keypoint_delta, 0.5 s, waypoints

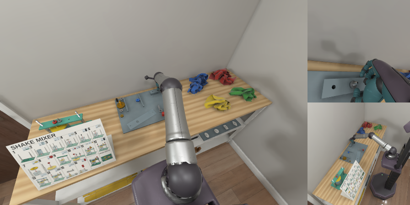R 45 772 848, 0 100 0, 19 0 98, 19, tips 17 23 106, 17 70 108, 6 44 74, -10 40 66, -22 39 59. Base. Camera 833, 0 75 66, 100 0 0

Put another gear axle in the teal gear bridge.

R500533500501501509498501494t501505500i501495500m500500500r500500500l500500500
